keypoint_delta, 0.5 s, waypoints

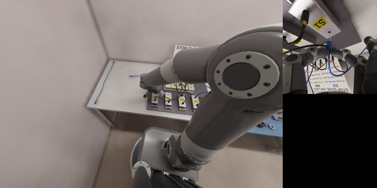R 129 619 450, 34 84 43, -67 -11 74, 5, tips 0 -16 159, 30 94 176, 0 12 161, -30 94 176. Base. Head 13 57. Camera 1545, 0 84 54, 100 0 0

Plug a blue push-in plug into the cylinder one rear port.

R499500500498499503504500496t500510493i500498500m500486492r500498500 B500500500
